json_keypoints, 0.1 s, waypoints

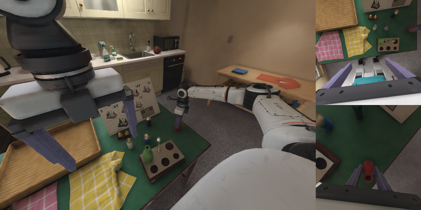R 468 -460 56, 0 0 -100, 45 -89 0, 45. L 325 -32 377, 0 0 -100, 0 -100 0, 128. Base. Head -35 37. Camera 141 -50 603, 65 -46 -60, -58 -81 0
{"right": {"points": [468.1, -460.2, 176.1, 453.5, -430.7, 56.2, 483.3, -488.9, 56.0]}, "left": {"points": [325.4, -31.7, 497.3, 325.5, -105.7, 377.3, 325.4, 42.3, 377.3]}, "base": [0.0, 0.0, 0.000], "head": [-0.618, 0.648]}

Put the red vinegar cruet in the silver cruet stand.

{"right": {"points": [463.6, -457.4, 196.1, 451.1, -431.3, 76.1, 477.5, -482.5, 76.1]}, "left": {"points": [324.7, -32.4, 498.3, 324.8, -106.4, 378.3, 324.7, 41.6, 378.3]}, "base": [-0.2, 0.0, 0.000]}
